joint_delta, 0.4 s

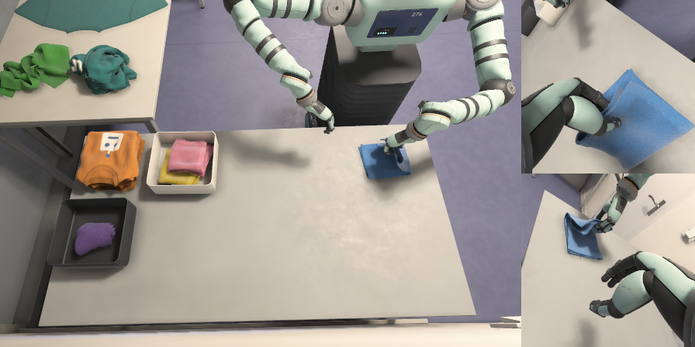R joints 51 107 -51 130 119 -35 -12, 421 -278 902, 5 6 -100, 61 79 7, 33, tips 12 16 104, 18 62 106, 3 62 105. L joints 75 24 -50 89 102 -105 19, 489 -29 846, -3 29 -96, -10 95 29, 3, tips 13 -32 104, 17 -46 105, 3 -47 104. Torso joints 176. Base. Camera 1005 -472 1797, -42 -1 -91, 3 100 -3

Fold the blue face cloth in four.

R500500500501499500502501t500500500i500499500m500500500 L530461466445495482515497t502485494i500509496m500502499 B500500500
